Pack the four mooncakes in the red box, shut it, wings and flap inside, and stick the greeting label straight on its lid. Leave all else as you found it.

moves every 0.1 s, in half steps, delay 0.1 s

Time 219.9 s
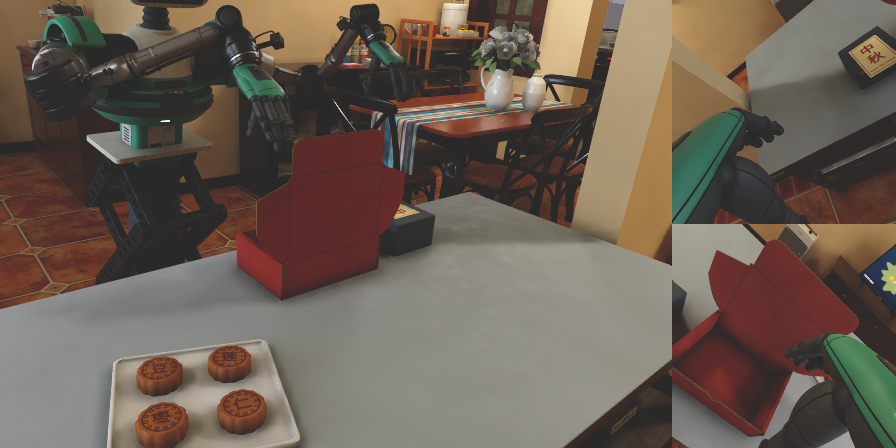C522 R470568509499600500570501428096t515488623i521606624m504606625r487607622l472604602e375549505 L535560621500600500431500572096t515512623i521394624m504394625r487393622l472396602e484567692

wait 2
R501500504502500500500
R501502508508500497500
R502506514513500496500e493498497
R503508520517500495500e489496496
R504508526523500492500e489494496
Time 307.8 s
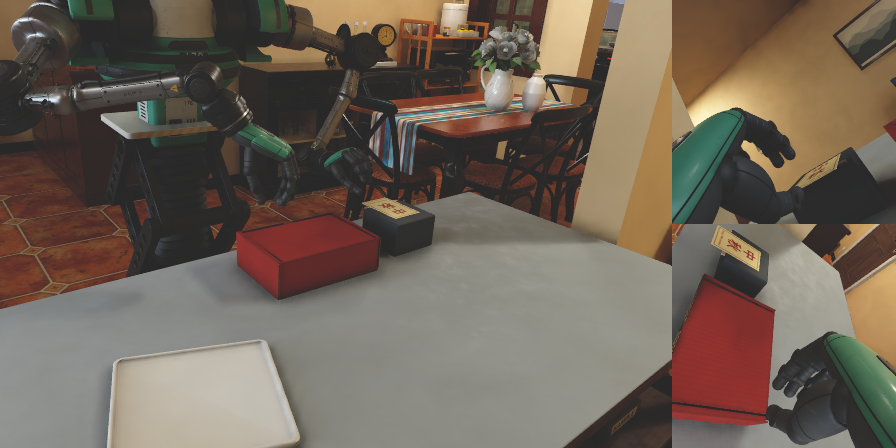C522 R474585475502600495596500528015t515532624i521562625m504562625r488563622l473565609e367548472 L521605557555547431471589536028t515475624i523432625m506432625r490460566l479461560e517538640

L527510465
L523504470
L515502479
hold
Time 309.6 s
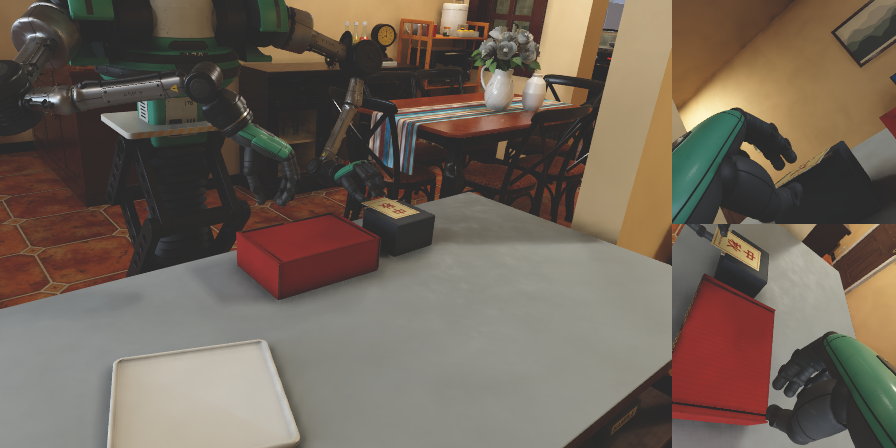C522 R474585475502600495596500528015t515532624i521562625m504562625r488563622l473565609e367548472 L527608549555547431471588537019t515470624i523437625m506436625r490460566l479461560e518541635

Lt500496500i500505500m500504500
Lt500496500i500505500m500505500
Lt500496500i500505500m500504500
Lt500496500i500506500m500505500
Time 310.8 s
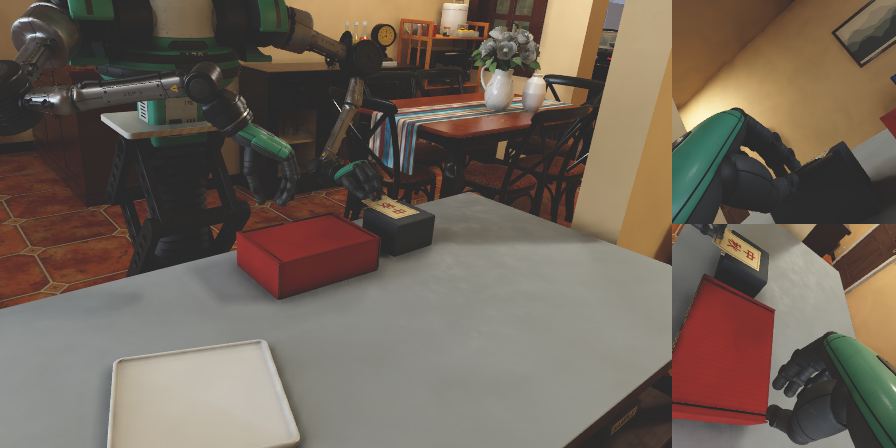C522 R474585475502600495596500528015t515532624i521562625m504562625r488563622l473565609e367548472 L527608548555547431471588536000t515460623i524448626m506447624r490460564l479461557e518541635

L498476502t503476489i497515493
L499458504t503477489r500500497
L497440507i497515493r500500497l500500498
L497428505m500511494l500500498
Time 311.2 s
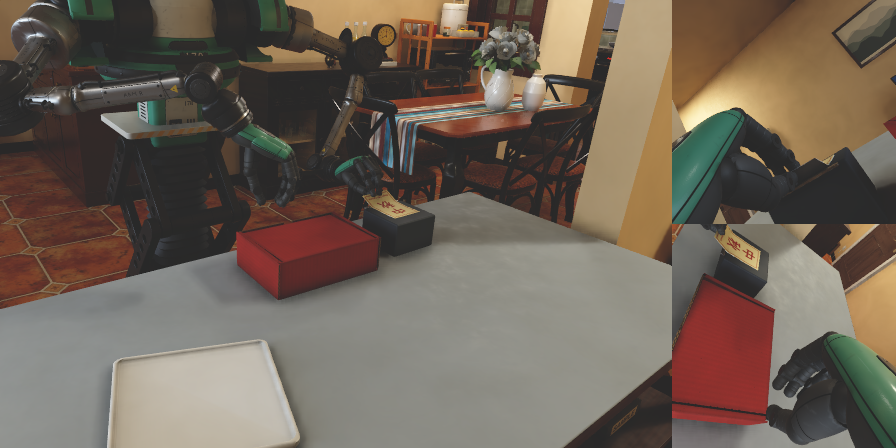C522 R474586475502600495596500528015t515532624i521562625m504562625r488563622l473565609e367548472 L527604549555547431471588537000t515458623i524449625m505448624r490460561l479461555e518538638

L496426503r500499497l500499498
L493428497
L490432489500500500500
L477446473r499499499l500499499
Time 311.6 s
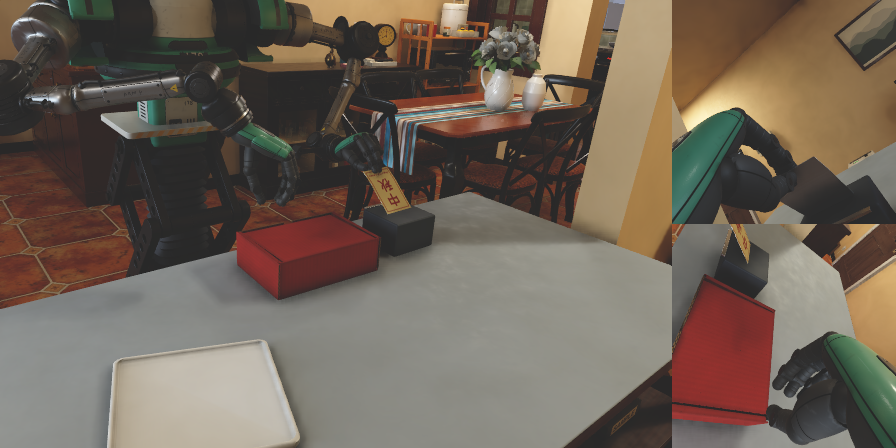C522 R474585475502600495596500528015t515532624i521562625m504562625r488563622l473565609e367548473 L526588549555547431471588537000t515458623i520449625m508448624r491459557l479460552e515528648

L459466450500502500500
L446486430e527536443
L440496419500504500500m497511494r500499499l500499499e531546420
L437500415
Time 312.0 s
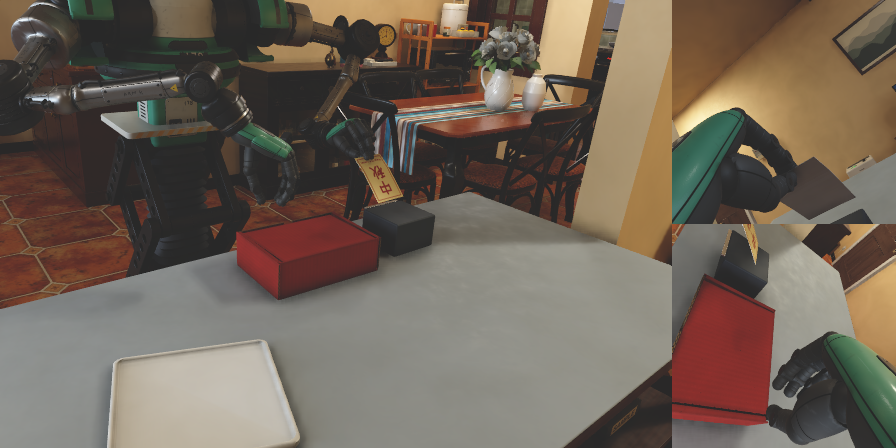C522 R474585476502600495596500528015t515532624i521562625m504562625r488563622l473565609e367548472 L519582541555548431471588537000t515458623i520449625m508448624r490458557l479459551e517531643

L436502417500504500500
L436502419
L438502421500504500500
L441504425e497544409
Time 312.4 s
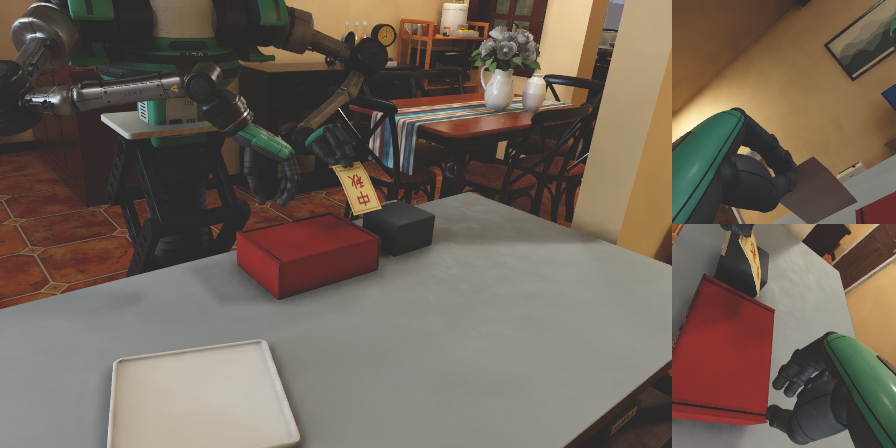C522 R474585475502600495596500528015t515532624i521562625m504562625r488563622l473565609e367548472 L507583523553547430471588538000t514458623i520449625m506448624r490458556l478458551e521542625

L448506434e493538418
L454508441e488534427
L456510444500502500500e483534436
L461510450e482528442
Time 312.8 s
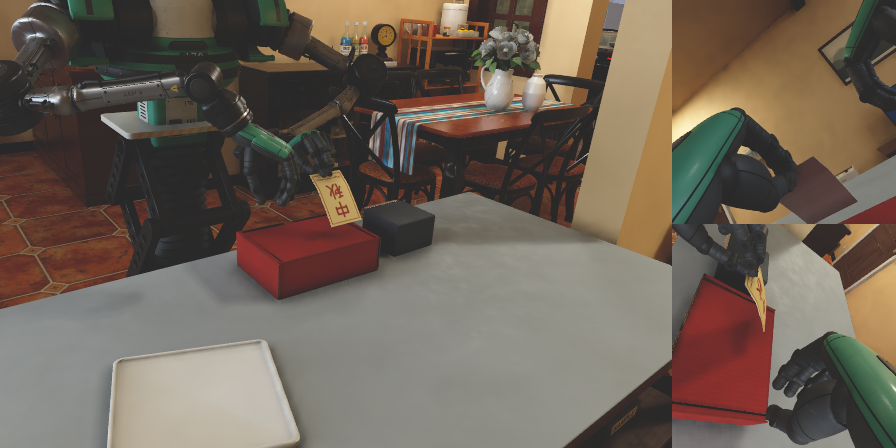C522 R474585475502600495596500528015t515532624i521562625m504562625r488563622l473565609e367548472 L496584509552547429472588538000t514458623i520449625m506448624r490458556l478458551e520550608

L467508459e482522452
L477506473
hold
hold
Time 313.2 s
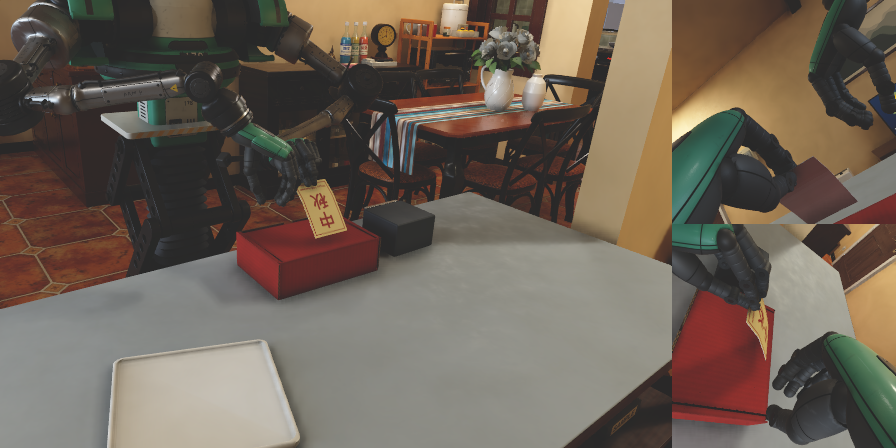C522 R474585475502600495596500528015t515532624i521562625m504562625r488563622l473565609e367547472 L490586500552547429472588538000t514458623i520449625m506448624r490458556l478458551e517555598

hold
L500498500
hold
Lt504479490i499516492r500499500
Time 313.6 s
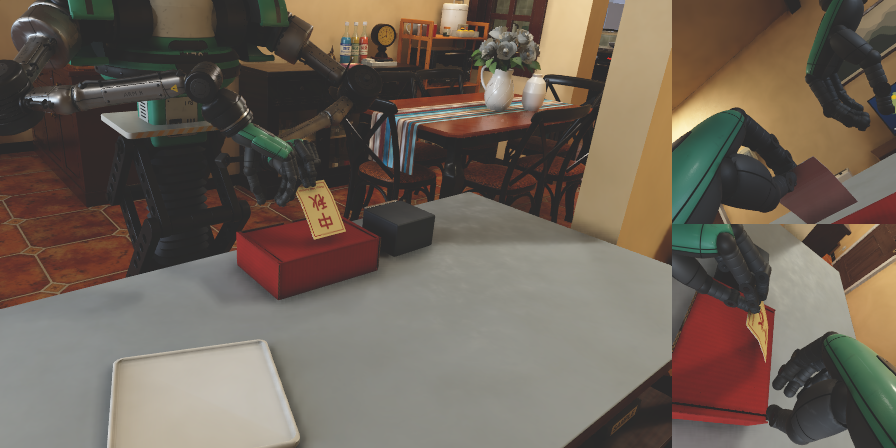C522 R474585475502600495596500528015t515532624i521562625m504562625r488563622l473565609e367548473 L489586500552548429472588538000t514458623i520449625m506448624r490458556l478458551e516555598

hold
L500500498t503479490i498514494m499512493
Lt503477490i496506498
Lm497513492
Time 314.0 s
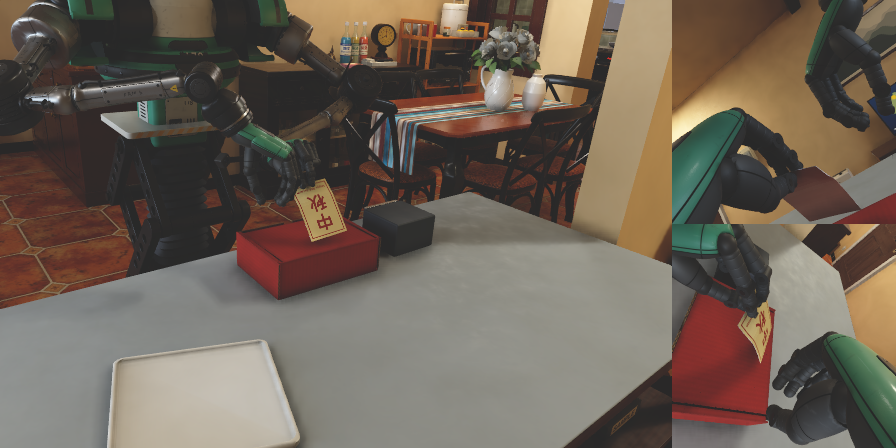C522 R474585475502600495596500528015t515532624i521562625m504562625r488563622l473565609e367548473 L489586500552547429472588538000t514459623i524451625m509448624r490457556l478458551e516555598

Li498510496m496514492
Lt504478490i497512495
hold
L500508498497500505500i496511495m498512493
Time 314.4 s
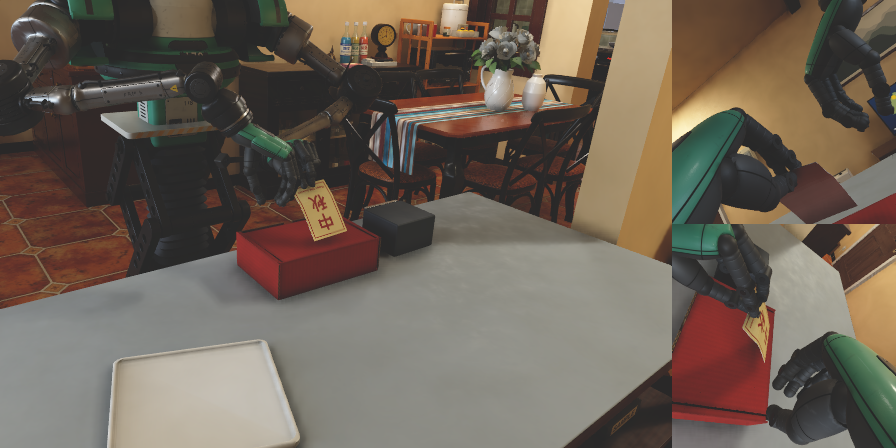C522 R474585475502600495596500528015t515532624i521562625m504562625r488563622l473565609e367548473 L489586500552547429472588538000t514458623i524449626m506448624r490457556l478458551e516555598

L497518496493502507500
L495526497493502507500
R502500502 L496528501497500505500i497512495m501509495
R514508510 L493528507
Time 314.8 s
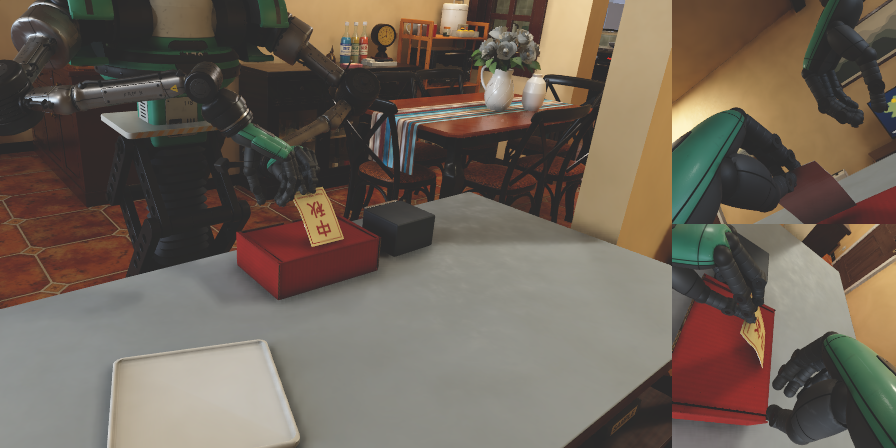C522 R474585475502600495596500528015t515532624i521562625m504562625r488563622l473565609e367548473 L489590499549547427469588535000t514458623i524449626m503448624r490457556l478458551e515557598

R530520519 L490528514
R550532530 L488530516
R563540538 L490532516t505478490m500511494e491512497
R570544543 L490534516e491512497
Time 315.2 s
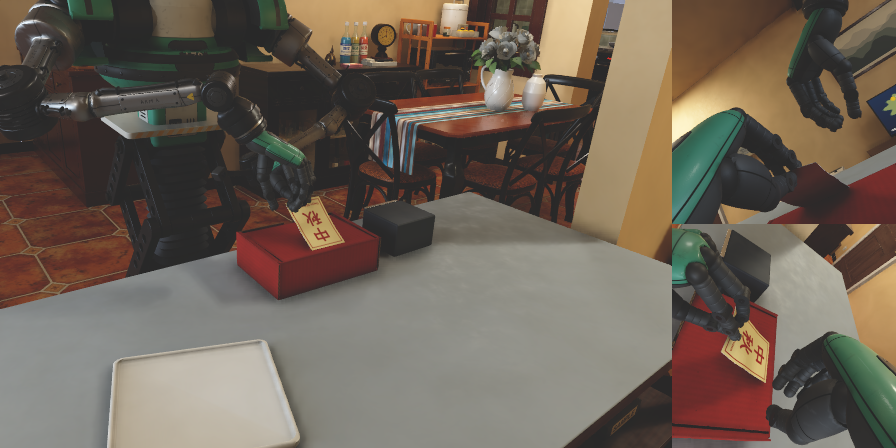C522 R481590480502600495596500528015t515532624i521562625m504562625r488563622l473565609e372549474 L487596502549547427468588535000t514458623i525449626m505448624r490457556l478458551e513560598

R570546543 L490532514e491512497
R559550537500502500500 L490530512m501510495
R543554529 L491526510
R527550518 L495518507
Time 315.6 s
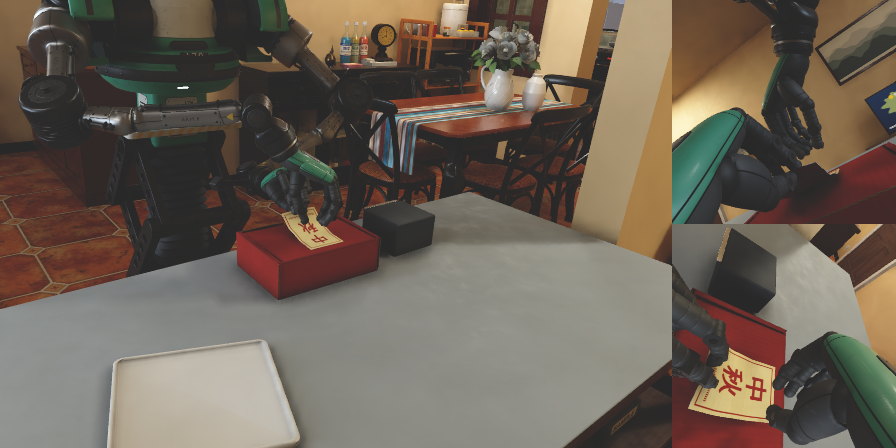C522 R493600488501600495596500528015t515532624i521562625m504562625r488563622l473565609e385554478 L485602504549547427468588535000t515458623i525449626m504448625r490457556l478458551e511562597

R516540512
R507532505
R501526504 Li495513494m501510494
R500514500
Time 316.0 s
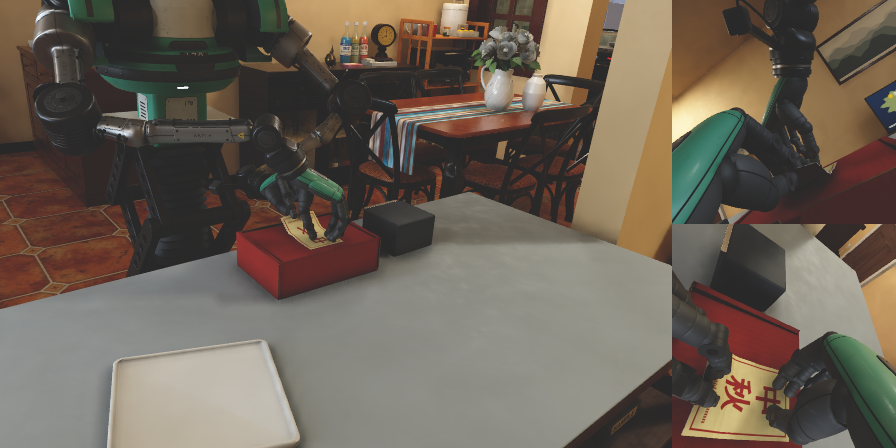C522 R497608490501600495596500527016t515531624i521562625m504562625r488563622l473565609e389557482 L485604505549547427468588535000t515458623i524449626m504448625r490457556l478458551e510564597

hold
Li497514493
hold
Ri500501501
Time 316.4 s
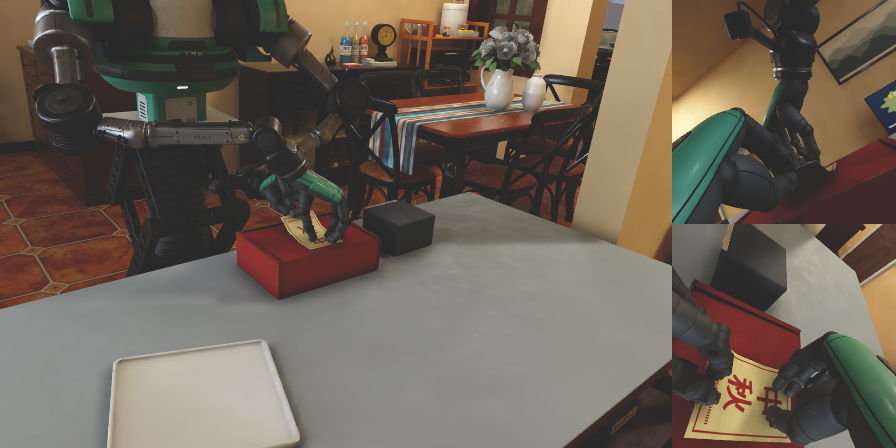C522 R497608490502600495596500527016t515531624i521561625m504562625r488563622l473565609e389557482 L485604505549547427468588535000t515459623i524449625m505448624r490457556l478458551e510564597

Ri500502501 L500498500t502489496i497507497m500505497
Rt500501500 L502496498t499500500i498500500m500500501
Lt500501500i499499500m500499500
L502496498t500501500i500498500m500498500
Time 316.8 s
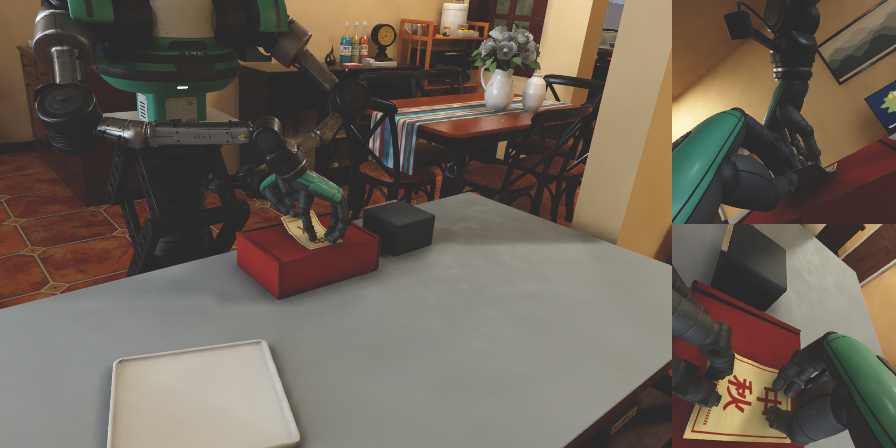C522 R497608490502600495596500528016t515531624i521561625m504562625r488563622l473565609e389557482 L485603505549547427468588535000t514460624i524449626m505447625r490457556l478458551e511563597

Ri500503500 L504496497t500502500i500498500m500497500
L504494497t500502500i499497500m500497500
L504494497t500510500i500489500m500492500r500502503l500501503
Ri501503501 Lt500511500i500490500m501493500r500503504
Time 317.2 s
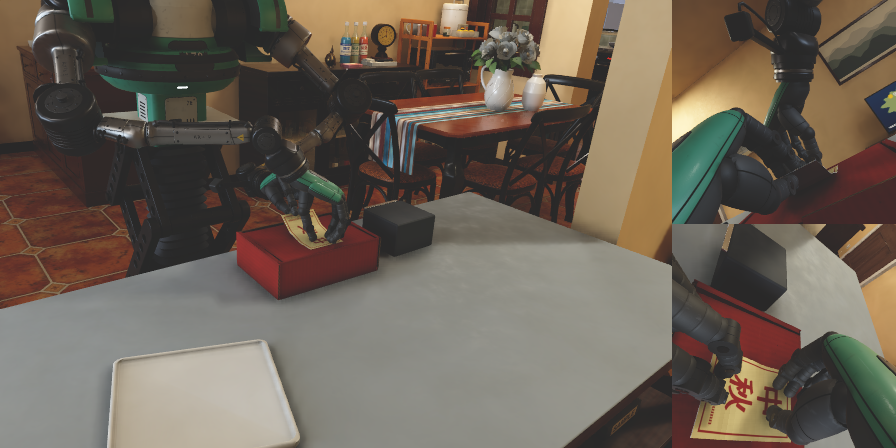C522 R497608490502600495596500527016t515531624i521562625m504562625r488563622l473565609e389557482 L485603504549547427468588535002t514462624i523446625m505444625r490457556l478458551e511563597

L498496502t501512500m501494500r500502506l501502506
L492498511t501508500l500501503
Rt500501500i500502501 L485500521m501499500
L481500530t501502500r500500502l500500502
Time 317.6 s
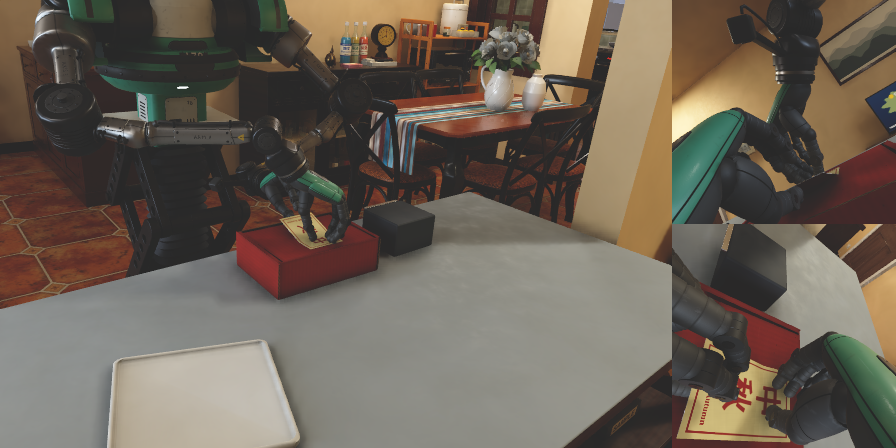C522 R497608490502600495596500528016t516531624i522562625m504562625r488563622l473565609e389557482 L484602505549547427468588535023t515475624i524437625m505437625r490460562l478460556e511563598

L483498533t501500500r500500502
L492496536t501498500r500500502
Rt498500500 L509494543t500497500r500500502l500500502e517484528
L535494551t500495500r500500502e525470540
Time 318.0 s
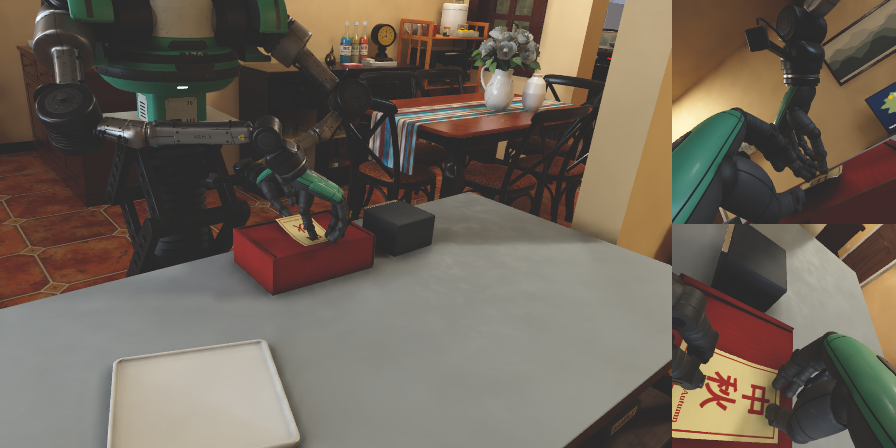C522 R497608490502600495596499528015t516532624i521562625m504562625r488563622l473565609e389557482 L483601513549547427468588535023t516475624i524437625m506437625r490460565l478460558e512563602

L547494549t499495500
Rt498499500 L543496541
L529498528
L514498512
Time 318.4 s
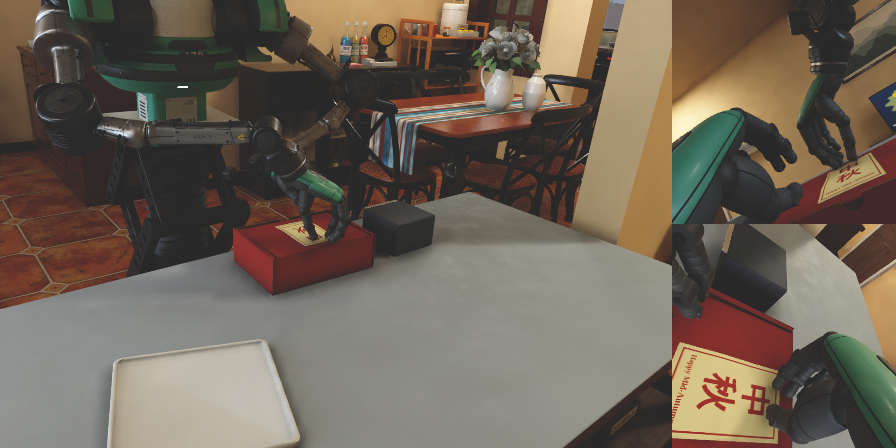C522 R497608490502600495596499528015t515532624i521562625m504562625r488563622l473565609e389557482 L490601521549547427468588535018t515470624i524437625m506437625r490460566l478460559e516558610

R497508496i499503501
hold
Rt499499501
Rt499498501i500504501
hold
Rt500498500 L502502498
Rt500497500
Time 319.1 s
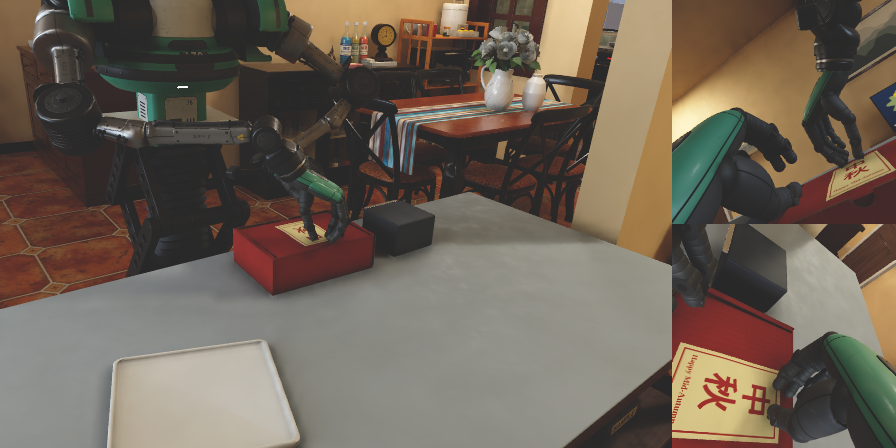C522 R497608490502600495596499528014t514533625i521562626m504562625r488563622l473565609e389557482 L491600522549547427468588535018t515470624i524437625m506437625r490460566l478460559e516556612

L502502498
hold
hold
R496490499 L514496510t500506500i500494500m500493500
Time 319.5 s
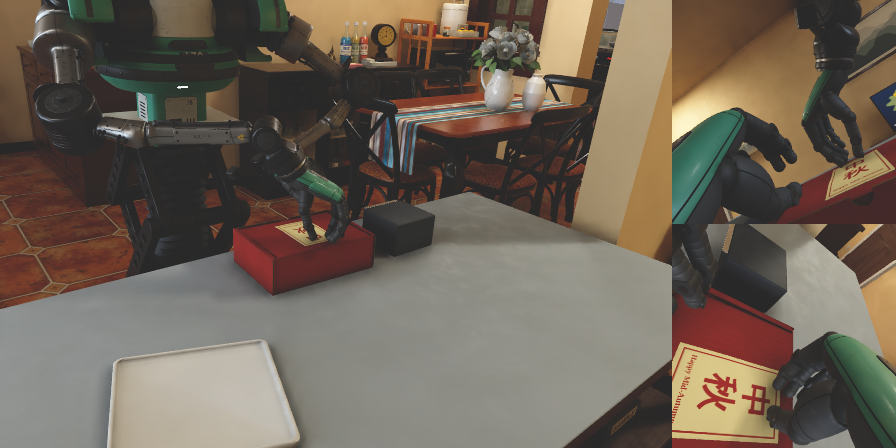C522 R497608490502600495596499528016t514531624i521562625m504562625r488563622l473565609e389557482 L491601522549547427468588535018t515470624i524437625m506437625r490460566l478460559e516557611

R493476505i501504501 L530492523t500512500i500488500m500487500
R479472530t501500500i501501500 L551484540t500517500i500484500m500483500
R464486555500500500500t501501500i500498499 L565480552t500516500i500484500m500484500e519444564
R461506559i500497499 L571476559i500490500e516436572
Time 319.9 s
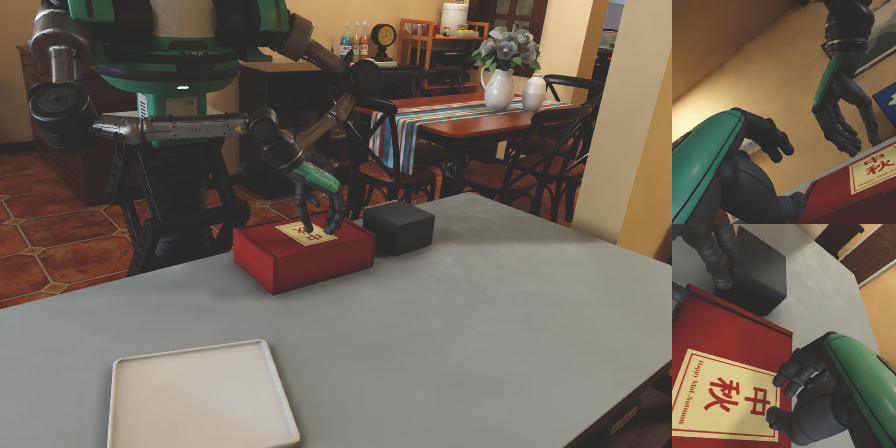C522 R494604494502600495596500527018t515530624i521565626m504562625r488563622l473565609e387557481 L498599527549547427468588535045t515483624i524423626m506423625r490460566l478460559e518553617

R473518543e478510500 L570478557
R485526521 L558482547
R497522507 L542488532
R500516500 L523494516
